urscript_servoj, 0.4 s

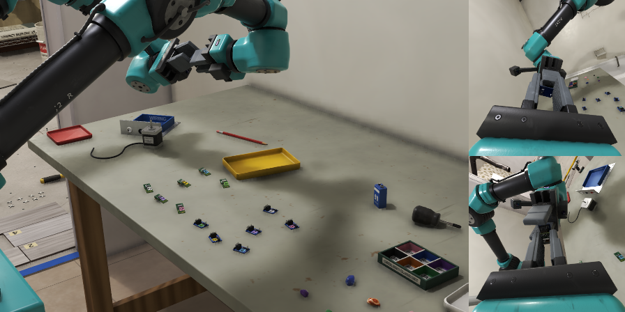R joints -17 60 59 61 78 123, 680 137 271, -30 93 -22, 63 2 -77, 14. L joints 13 49 82 89 96 8, 671 173 282, 13 -91 39, -74 -35 -58, 25. Camera -104 -1167 660, 51 77 -38, 82 -57 -4
servoj([-0.2977, 1.0443, 1.0373, 1.0583, 1.3551, 2.1399]) # right
rq_move(217) # right
servoj([0.2184, 0.8628, 1.4236, 1.5566, 1.6730, 0.1311]) # left
rq_move(188) # left

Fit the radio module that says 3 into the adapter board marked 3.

servoj([-0.2987, 1.0429, 1.0393, 1.0566, 1.3575, 2.1415]) # right
rq_move(254) # right
servoj([0.2078, 0.8657, 1.4220, 1.5558, 1.6708, 0.1330]) # left
rq_move(255) # left
